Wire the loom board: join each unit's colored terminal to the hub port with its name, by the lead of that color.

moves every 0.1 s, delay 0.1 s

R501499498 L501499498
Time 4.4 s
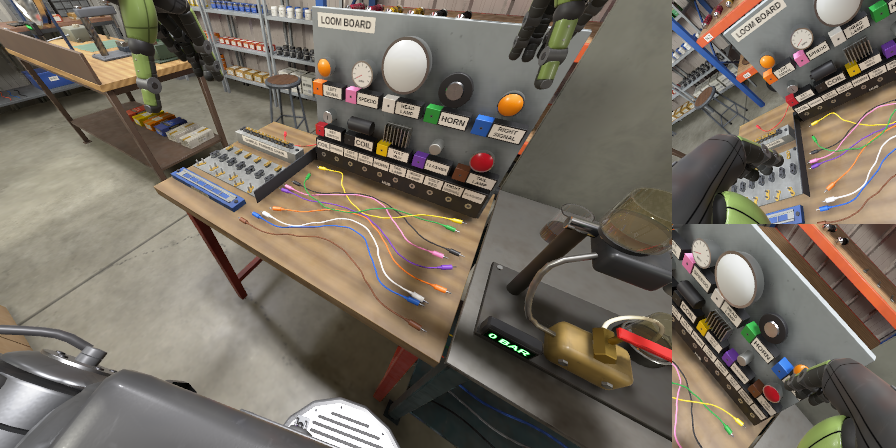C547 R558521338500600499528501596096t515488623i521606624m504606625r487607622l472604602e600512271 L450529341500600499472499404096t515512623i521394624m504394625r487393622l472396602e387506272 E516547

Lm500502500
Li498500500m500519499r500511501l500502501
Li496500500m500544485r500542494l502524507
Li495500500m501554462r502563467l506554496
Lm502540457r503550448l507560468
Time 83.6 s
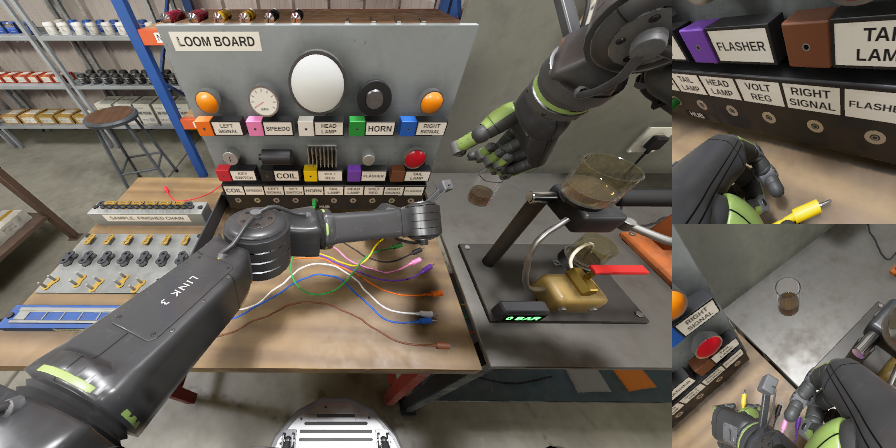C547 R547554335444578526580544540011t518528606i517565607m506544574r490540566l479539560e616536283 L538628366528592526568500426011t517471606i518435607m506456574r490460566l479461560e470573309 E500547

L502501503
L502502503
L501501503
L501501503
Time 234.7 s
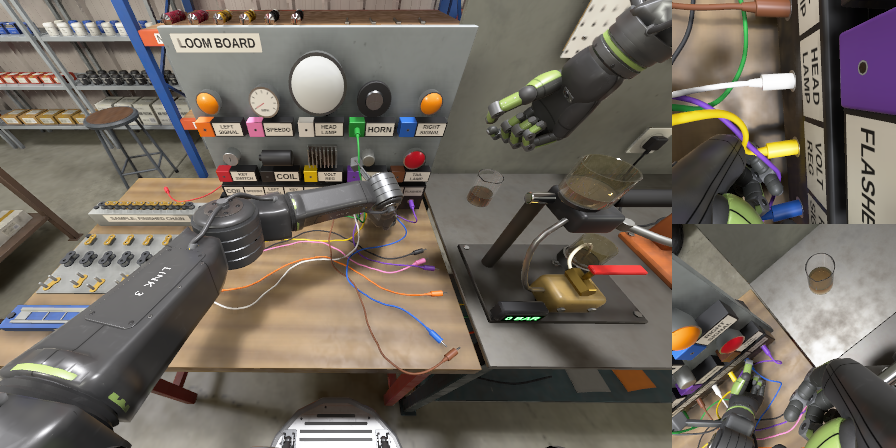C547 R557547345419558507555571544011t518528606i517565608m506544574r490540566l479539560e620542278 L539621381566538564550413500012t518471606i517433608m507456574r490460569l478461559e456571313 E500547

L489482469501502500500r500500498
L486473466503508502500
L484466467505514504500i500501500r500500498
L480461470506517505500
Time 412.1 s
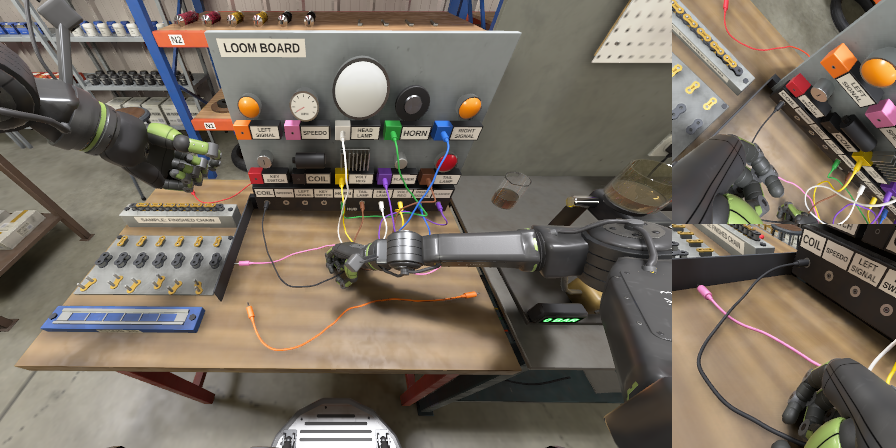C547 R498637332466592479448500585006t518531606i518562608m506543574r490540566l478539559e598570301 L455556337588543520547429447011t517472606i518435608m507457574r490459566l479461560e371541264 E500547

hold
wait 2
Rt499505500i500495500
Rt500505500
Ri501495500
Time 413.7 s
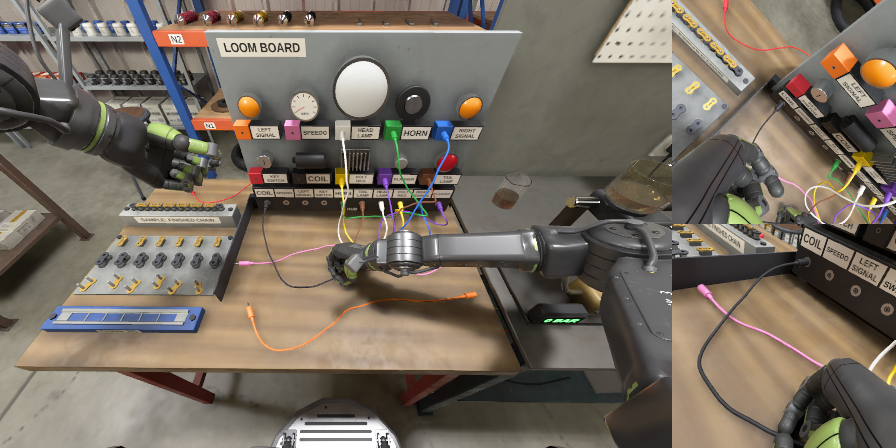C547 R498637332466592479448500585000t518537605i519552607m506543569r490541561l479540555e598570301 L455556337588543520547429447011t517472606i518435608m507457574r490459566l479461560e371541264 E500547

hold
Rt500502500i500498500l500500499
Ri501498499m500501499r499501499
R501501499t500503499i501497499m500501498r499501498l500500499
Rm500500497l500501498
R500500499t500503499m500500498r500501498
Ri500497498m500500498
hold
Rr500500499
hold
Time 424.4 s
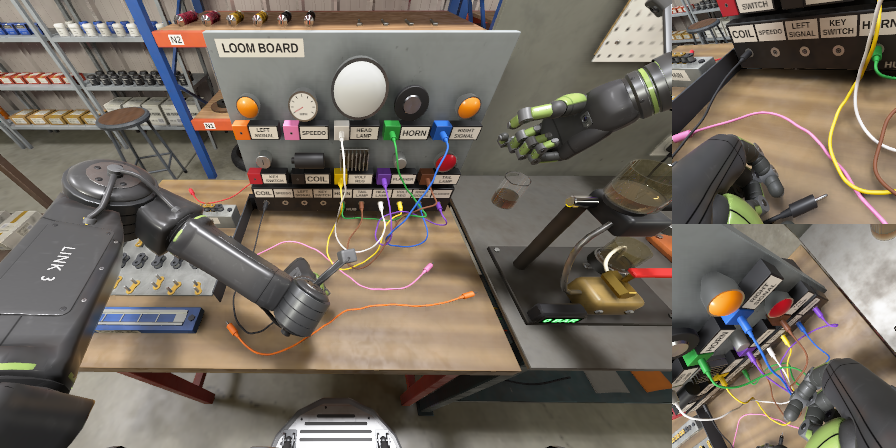C547 R564548345404526503525584549011t517528606i518565608m506543575r490541566l478539560e625559271 L488631326531592524562500422011t517472606i518435608m507457574r490459566l479461560e424556314 E500547

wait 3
R498499499 L498500499
R497499499 L497500499
hold
hold
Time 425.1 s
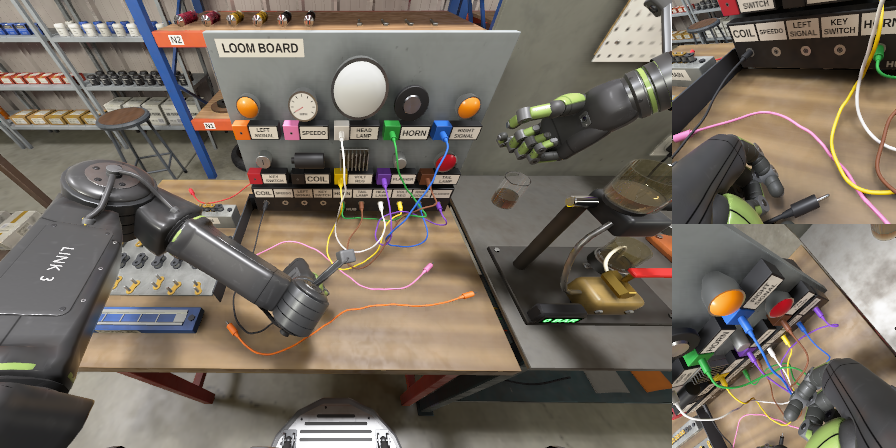C547 R564548345404527503525583549011t517528606i518565608m506543575r490541566l478539560e625559272 L487632326531592524562500422011t517472606i518435608m507457574r490459566l479461560e423556314 E500547

hold
L499499500
L500499501
L501500503500499500500
L501501504
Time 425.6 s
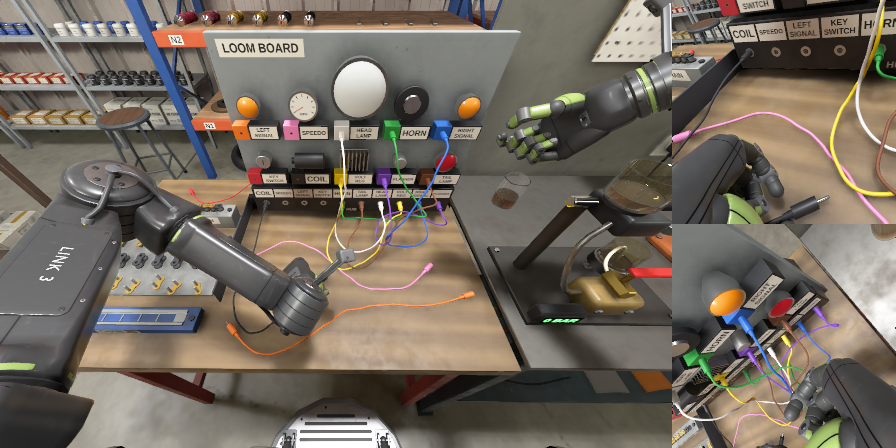C547 R564548345404526503525583549011t517528606i518565608m506543575r490541566l478539560e625559272 L488632327530592524563500422011t517472606i518435608m507457574r490459566l479461560e424556314 E500547

L501502504
L501502504
L501501504
L501501503500499500500
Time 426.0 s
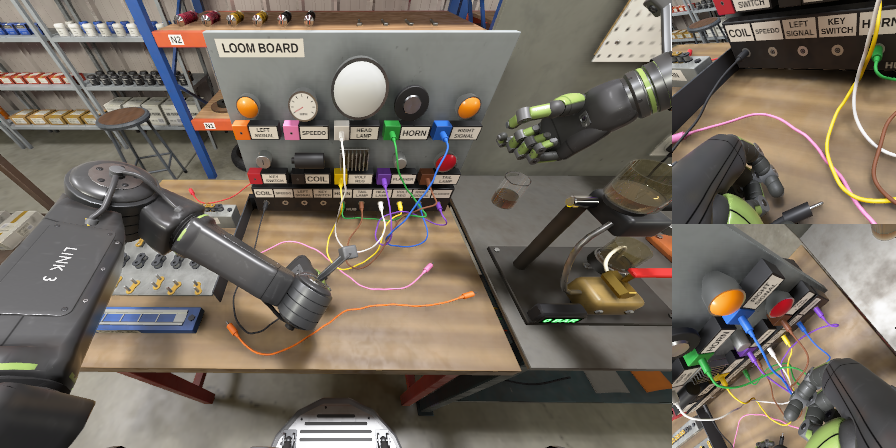C547 R564548345404526503525584549011t517528606i518565608m506543575r490541566l478539560e624559272 L488633329530592524563500422011t517472606i518435608m507457574r490459566l479461560e424556314 E500547

L500503501
L499504500
L499504499
L499504499
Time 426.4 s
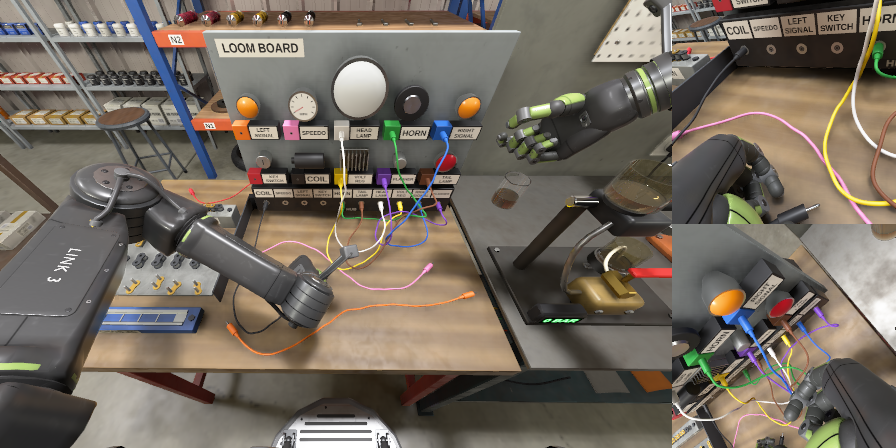C547 R564548345404526503525583549011t517528606i518565608m506543575r490541566l478539560e624559272 L489635329530592524563500423011t517472606i518435608m507457574r490459566l479461560e425558314 E500547

L499505499
L499505499
L499504499
L499504499
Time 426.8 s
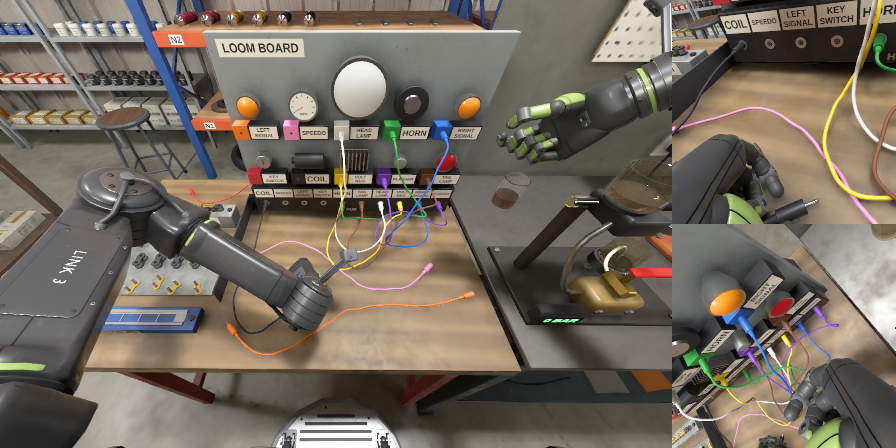C547 R564548345404526503525583549011t517528606i518565608m506543575r490541566l478539560e624559272 L489637329530592524563500423011t517472606i518435608m507457574r490459566l479461560e425559314 E500547

L499505499
L499499499
Lt501500501
Lt500500501
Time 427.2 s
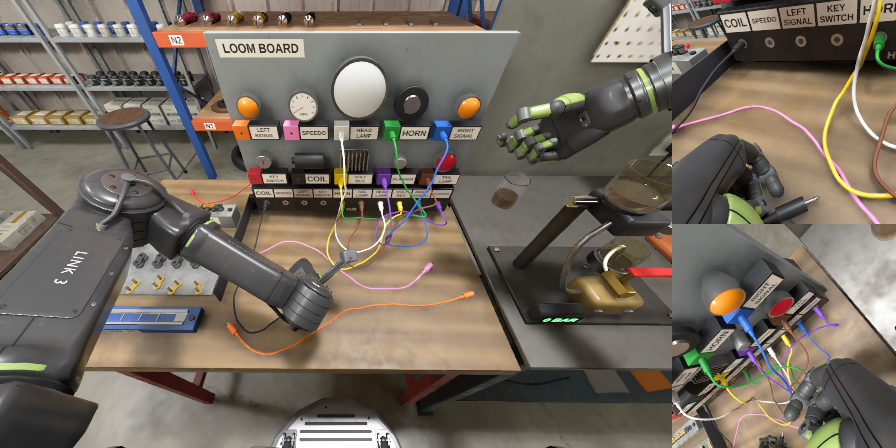C547 R564548345404526503525584549011t517528606i518565608m506543575r490541566l478539560e624559272 L489637329530592524563500423011t517472606i518435608m507457574r490459566l479461560e425559314 E500547

hold
hold
hold
Lt500495500i500505500
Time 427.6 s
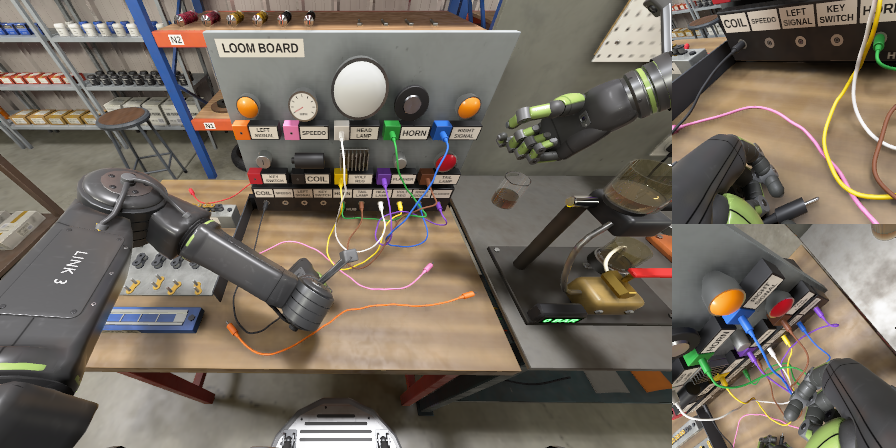C547 R564548345404526503525583549011t517528606i518565608m506543575r490541566l478539560e624559272 L489637329530592524563500423011t518471607i518435608m507457574r490459566l479461560e425559314 E500547

hold
Li501505500
Li501505500
Lt500499500i501505500
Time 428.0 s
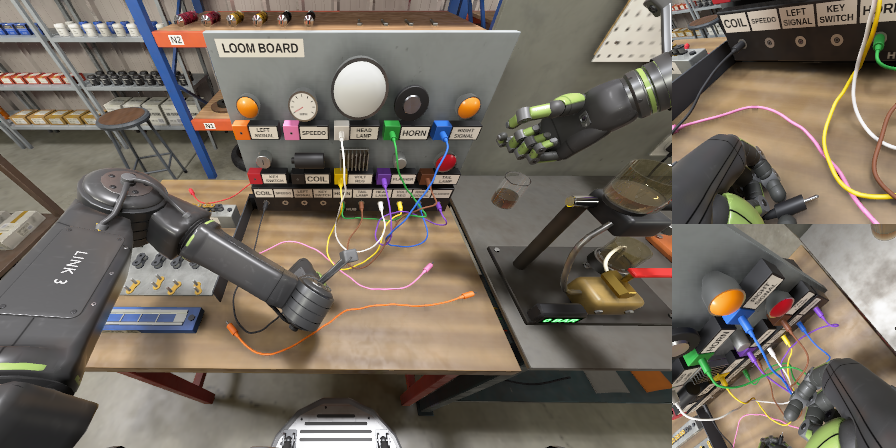C547 R564548345404526503525583549011t517528606i518565608m506543575r490541566l478539560e624559272 L489637329530592524563500423003t518467607i518441608m507457574r490459566l479461560e425559314 E500547

Lt499498500i500505500
Lt500500499i500501499
Lt500498498i500502498m500500498r500500498l500500498
Lt501495497i501504497m500500497r500500497l501500497
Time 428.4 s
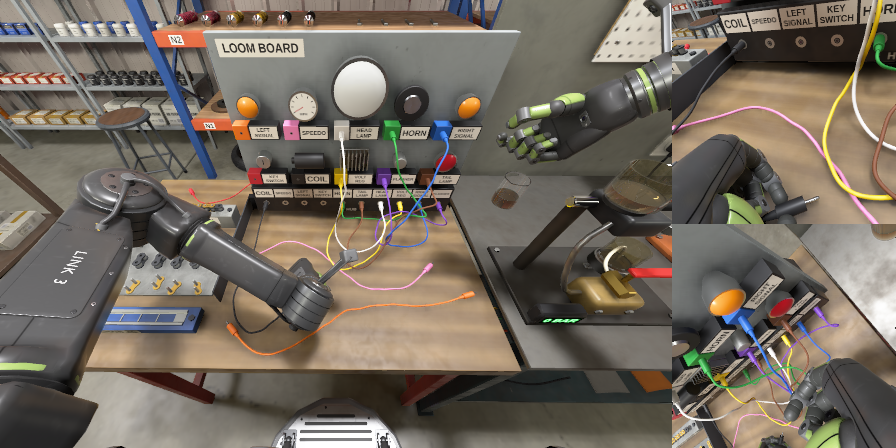C547 R564548345404526503525583549011t517528606i518565608m506543575r490541566l478539560e624559272 L489637329530592524563500423002t518467606i518443608m507457573r490459566l479461559e425559314 E500547

L500500499t500497498i500502498m500500497r500500497
Lt500498499i500503499m500500497r500500497l501499497
L499500499m500500497r500500497
Lm500500497r500500497
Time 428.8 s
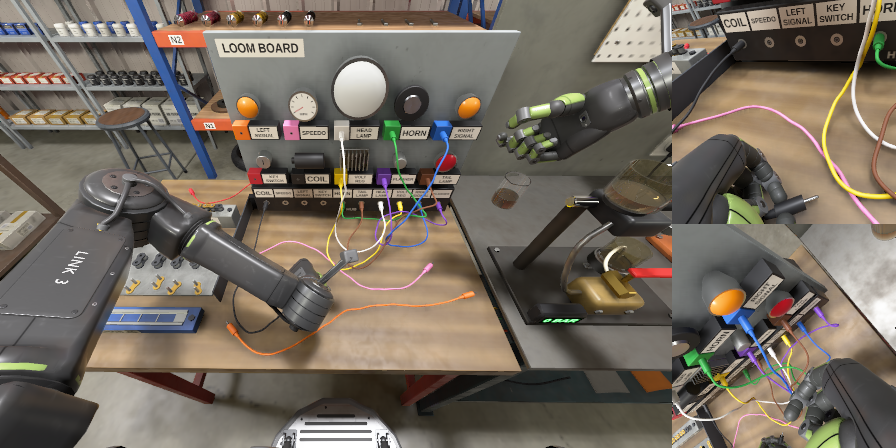C547 R564548345404526503525583549011t517528606i518565608m506543575r490541566l478539560e625559272 L489637329530592525563500423001t518466606i518443607m507456569r490460562l479460555e425559314 E500547

L499501499t500498499m500500497r500499498l500499498
Lt500497499i501504499r500499498
Lm500499498r500499498l500499498
Lt500496498i501505498m500499498r499499498
Lt500495498i501506498m500499498r499499498l500499498
Lm500499498r500499498
L499497499t500491496i501509496m500500499r500499499
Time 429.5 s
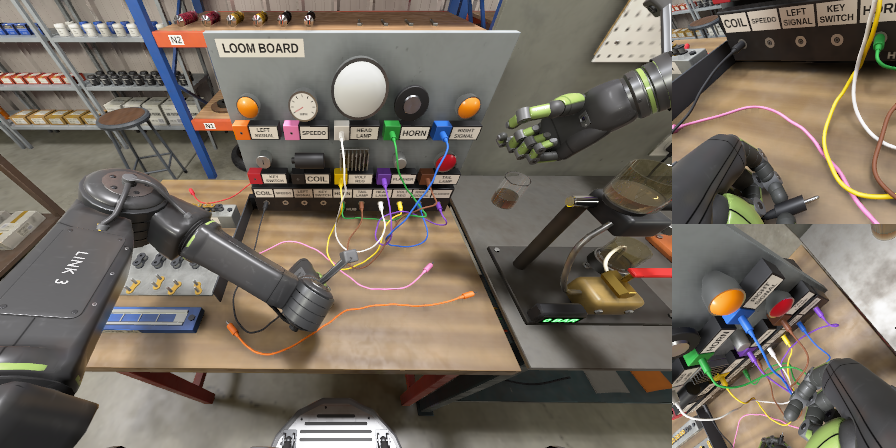C547 R564548345404526503525583549011t517528606i518565608m506543575r490541566l478539560e624559272 L489637329530592525563500423001t518466606i519443607m507455564r490458557l479458552e425559314 E500547

L499489500t501486493i502513492
L498479502t502487493i503512492r500499499
L497470504501499499500t501492496i501508496m500500499
L495468507500496496500t501494497i501506497
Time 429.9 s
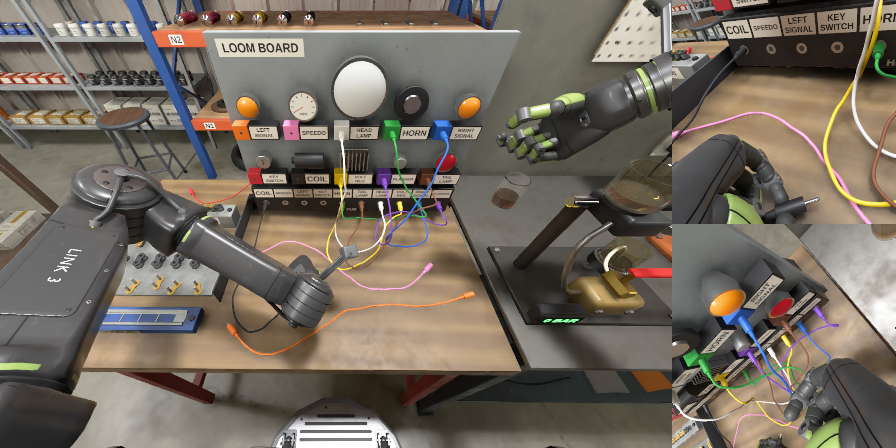C547 R564548345404526503525584549011t517528606i518565608m506543575r490541566l478539560e624559272 L488632330530592524564500423001t518465606i519444607m507455564r490457556l478458551e423554314 E500547

L494469510499492491500
L493472512498489488500
L492476513498487487500
L491479514498486487500
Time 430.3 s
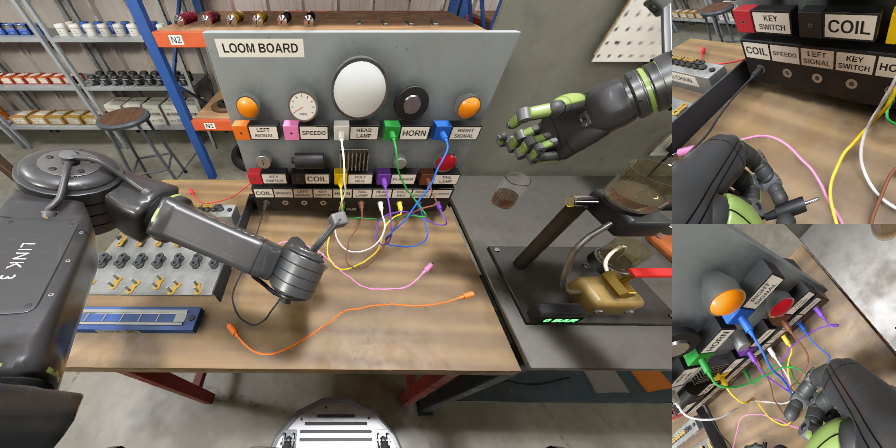C547 R564548345404526503525583549011t517528606i518565608m506543575r490541566l478539560e625559272 L487619335539588527572489432001t518466606i519444608m507455563r490457556l478458551e415549311 E500547

L490482515499487486500
L490484515499487486500
L490487515498487486500
L490489515498487487500
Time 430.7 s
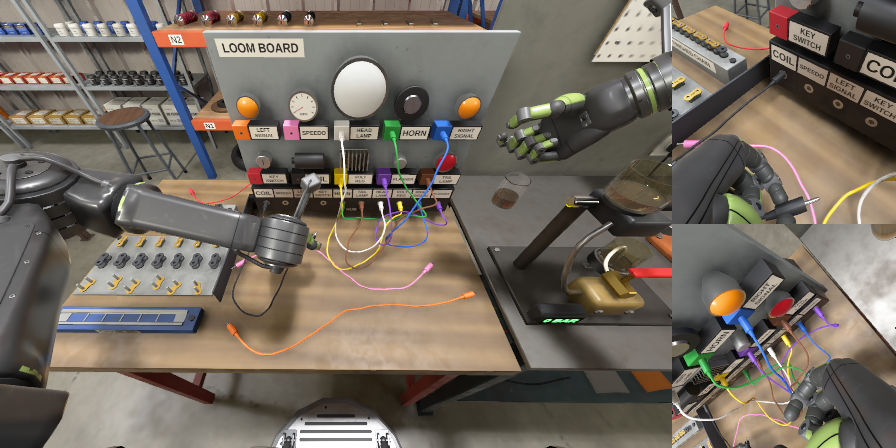C547 R564548345404526503525584549011t517528606i518565608m506543575r490541566l478539560e625559272 L483611342550580534581472448001t518466606i519444608m507455563r490457556l478458551e406550307 E500547

L490490516499486487500
L490492516499486486500
L491494517498487486500
L492496518498487486500
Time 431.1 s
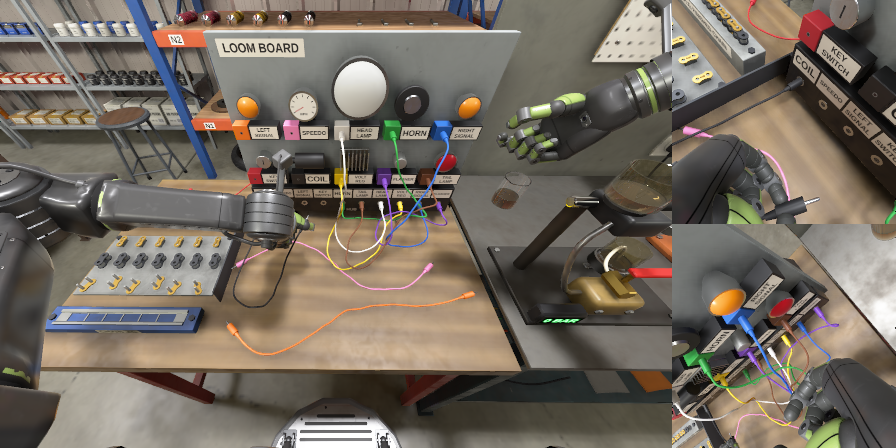C547 R564548345404526503525584549011t517528606i518565608m506543575r490541566l478539560e625559272 L480608350557570544582454466001t518466606i519444608m507455563r490457556l478458551e401552304 E500547

L493497518498487487500
L493497519498487487500e495504497
L494498520499487486500e498505498
L496498520499487487500
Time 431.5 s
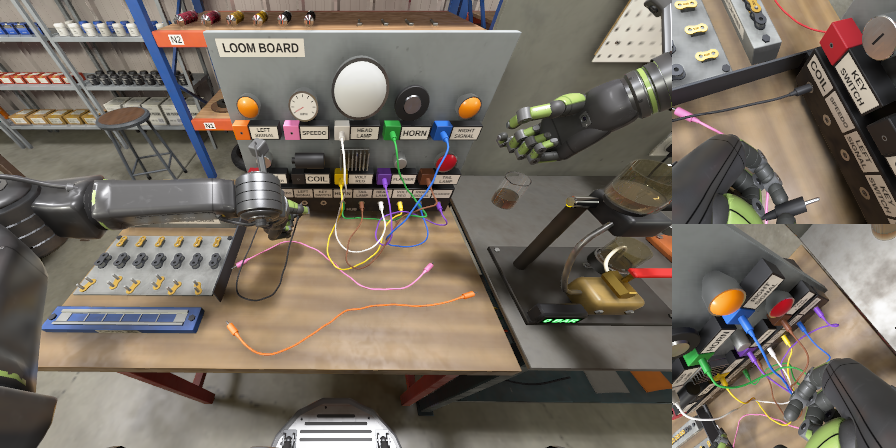C547 R564548345404526503525584549011t517528606i518565608m506543575r490541566l478539560e625559271 L477606359560559553576437484001t518466606i519444608m507455563r490457556l478458551e399554302 E500547

L497499520498488488500
L498500520498490489500
L499498522500493492500
L499498521500495496500
